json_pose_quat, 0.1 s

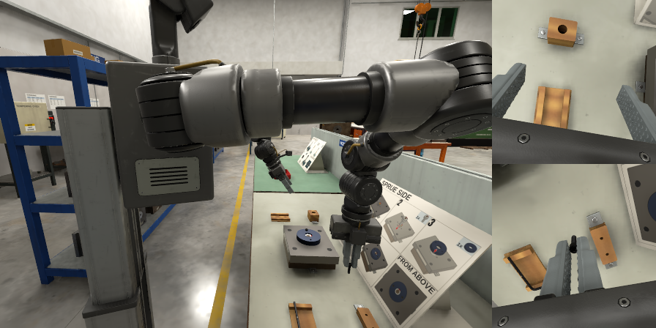R 481 -210 128, 0 0 -100, 88 -48 0, 9. L 550 265 172, 53 -24 -82, -41 -91 1, 98. Base. Camera 68 -622 515, 28 93 -23, 96 -29 0
{"right": {"position": [0.481, -0.210, 0.128], "rotation": [0.000, 0.861, 0.509, 0.001], "gripper": 0.009}, "left": {"position": [0.550, 0.265, 0.172], "rotation": [0.066, 0.932, -0.198, 0.296], "gripper": 0.098}, "base": [0.000, 0.000, 0.000]}

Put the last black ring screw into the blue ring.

{"right": {"position": [0.482, -0.168, 0.136], "rotation": [0.000, 0.721, 0.693, 0.001], "gripper": 0.000}, "left": {"position": [0.550, 0.264, 0.172]}}
